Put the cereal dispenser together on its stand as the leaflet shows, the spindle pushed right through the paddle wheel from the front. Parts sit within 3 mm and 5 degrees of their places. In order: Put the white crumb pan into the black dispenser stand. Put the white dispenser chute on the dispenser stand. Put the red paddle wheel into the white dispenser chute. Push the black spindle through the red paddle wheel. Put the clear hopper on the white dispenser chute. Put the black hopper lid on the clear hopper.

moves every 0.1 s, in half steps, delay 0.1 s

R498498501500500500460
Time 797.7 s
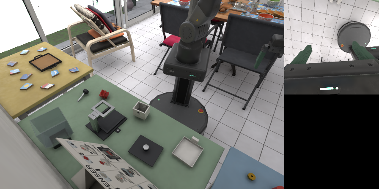C545 R624600385500600500406500535110e587498457

R496498500500500500460
R492500498500500500460
R480508492
R470522486500500500464
R458540481
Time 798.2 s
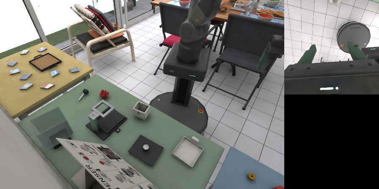C545 R623601384500600500406500535074e586498457

R448554475498504501500
R436564468496508500500
R428572463494510501500
R423576462493514504500
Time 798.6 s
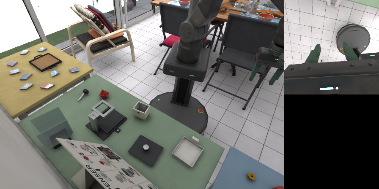C545 R612612379500600499407500538060e587500450

R421576462491516505500
R421576462491516505500
R419574462491516505500
R419574462491516505500
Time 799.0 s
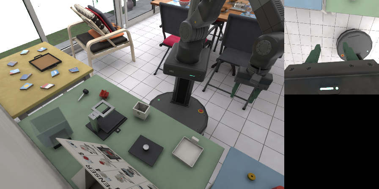C545 R596628370497600494412500548060e587504438

R416572461491516505500
R416572461492514506500
R414570462492514506500
R417566463491514505500
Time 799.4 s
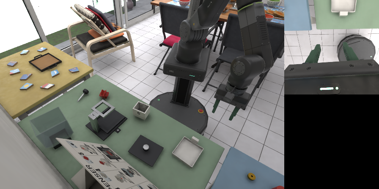C545 R579644362493599490418500557060e584512423

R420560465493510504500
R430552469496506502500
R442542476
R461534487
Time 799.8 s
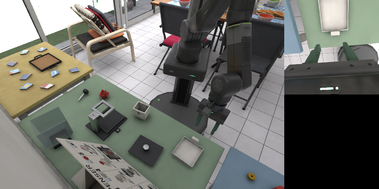C545 R562657354490599487423500563060e577521409

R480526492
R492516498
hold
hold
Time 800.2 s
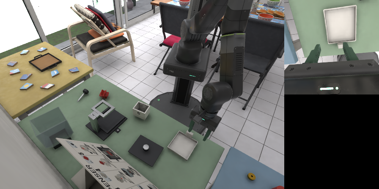C545 R557664352489599487423500563060e575526404

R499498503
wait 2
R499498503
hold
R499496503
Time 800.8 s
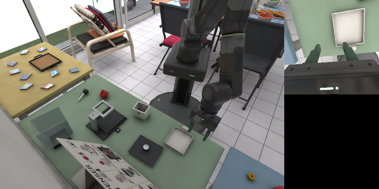C545 R557664352489599487423500563060e574526404

hold
R499498503
R499498503
R497490504
R493482508
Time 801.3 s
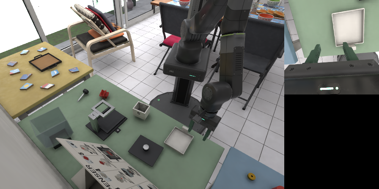C545 R557663352489599487423500563060e574526404

R483478520
R476482535
R471488547500496500500
R471498556500492500500
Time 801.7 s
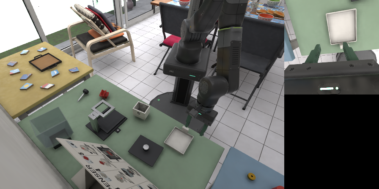C545 R553659357489599487423500563060e572522408

R477508551500492500500
R485514540500494500500
R493518524
R498516513
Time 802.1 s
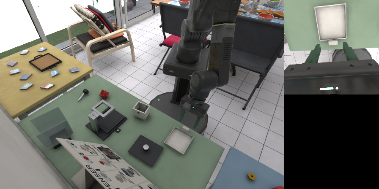C545 R549662366490599486419500559060e569520410

R499510503
R499502503
hold
hold
R500508500498498501500
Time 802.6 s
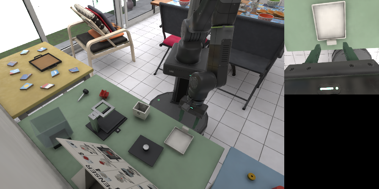C545 R548663367490599486419500559060e569521409

R500520500
R499532503
R498538501
R498536501501500502500
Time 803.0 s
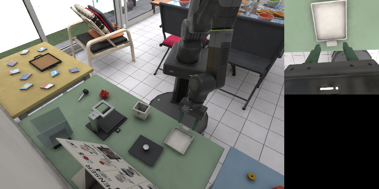C545 R548668367490598486419500559060e569524406

R500530500
R501522502
R501518502
hold
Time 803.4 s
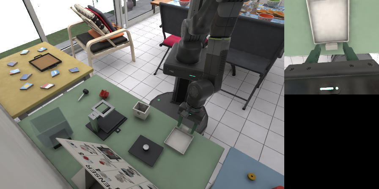C545 R548674366489598486419499559060e568530400

R499502503
hold
hold
R501498502499500498460
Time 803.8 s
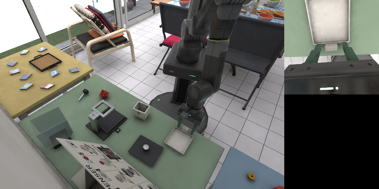C545 R548676367489598486419499558060e568531399

R501498502499500498460
R501498502500500500460
hold
hold
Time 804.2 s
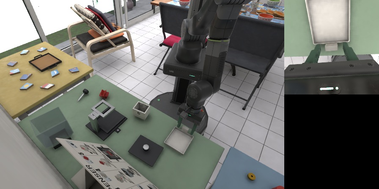C545 R548676367490598486419500559060e568531399

R498500501500500500460
R498500501500500500490
R499500503500500500490
R499498503500500500490
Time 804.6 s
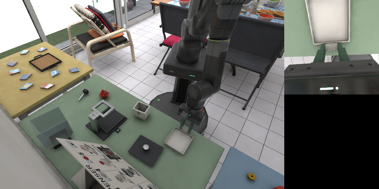C545 R548676367489598486419500559031e568531399

R499486503
R499472503
R493454513498500501500
R485440528
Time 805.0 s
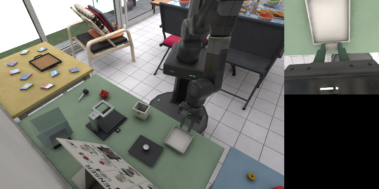C545 R548672367489598486419500559031e568529401

R471434552
R458436574
R447446589500502500500
R443454598
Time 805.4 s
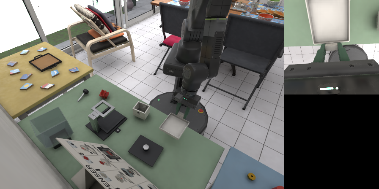C545 R541659379489598485419500559031e565517414

R441460602501502502500
R440464604501502502500
R440472604
R438478605502502499500
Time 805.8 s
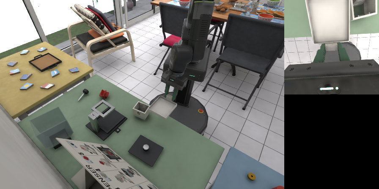C545 R529651401489598486420500560031e556507429

R435482604503504501500
R433484604501504502500
R429490601
R427498597
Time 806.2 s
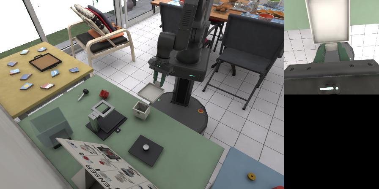C545 R515648422489598486421500561031e548503442

R428508586503502501500
R430518569
R436528538
R445538507
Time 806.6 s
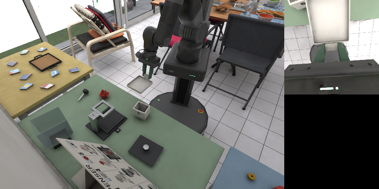C545 R500650439489598486421500562031e535503449

R450548474
R453554455
R456554446
R460550451
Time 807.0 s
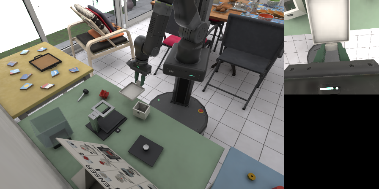C545 R490661433489599487421499562031e521512441

R469540458
R476532467
R482522475
R487514484
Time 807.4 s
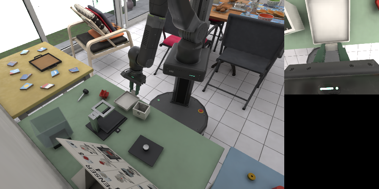C545 R483670425489599487421499562031e514521432

R494506492
hold
R503498501498500501500
hold
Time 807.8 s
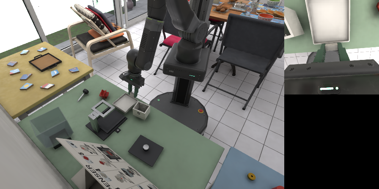C545 R482671423489598487421499562031e512523430

hold
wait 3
R504498498
hold
R503498501
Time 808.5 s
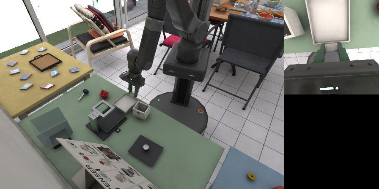C545 R482671422489598486421499562031e512523430

hold
hold
R494502492
R486508482
R477510469
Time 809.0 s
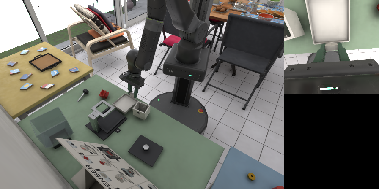C545 R481672421489598486421499562031e512524430

R470506460
R462502450500500500500
R460500446
R459500447
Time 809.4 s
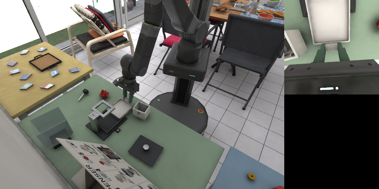C545 R474673412489599487421500562031e510527427

R459498449
R465498455
R470498461
R478498471
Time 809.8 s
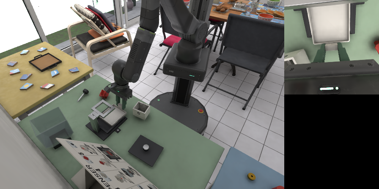C545 R465673402489599487422500562031e509531423

R484500479
R489500483
R491498487
R494498492
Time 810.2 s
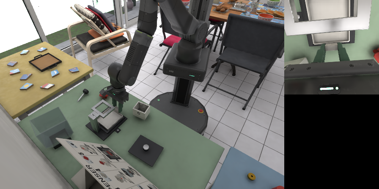C545 R462674397489598487421500562031e508533422

hold
hold
R503500501500500500515
hold
hold
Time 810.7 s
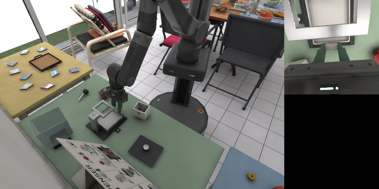C545 R461674396489598487421500562031e507534421

hold
hold
hold
R504486503500500500540
R505472504500500500540
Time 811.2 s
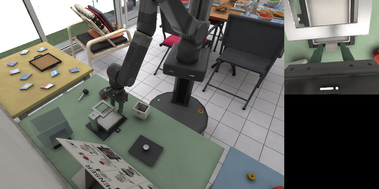C545 R461674396489599487421500562046e507534421

R506454508500500500529
R511442508
R526432507
R546428505504496498500
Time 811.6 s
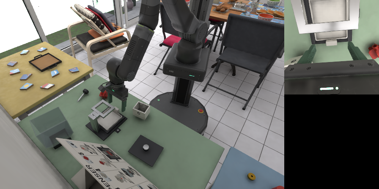C545 R462665397489599487421500562086e511528425

R572436500509490495500
R591450493513484491500
R599472486514482488500
R598494484515482490500
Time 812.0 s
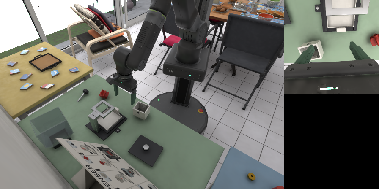C545 R476652397493599491418499557096e524517429

R582512484511486492500
R561522486508490494500
R536526490
R516522496
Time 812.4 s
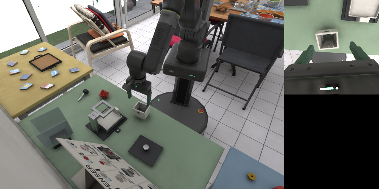C545 R493654394499600500412500548096e531516425

R507512501
hold
hold
hold
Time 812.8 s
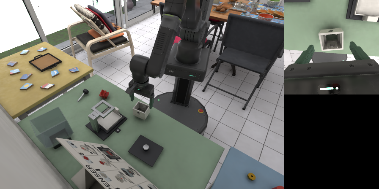C545 R495657393500600500412500547096e532518422

R500510500
R500520500
R500532500
R501540502
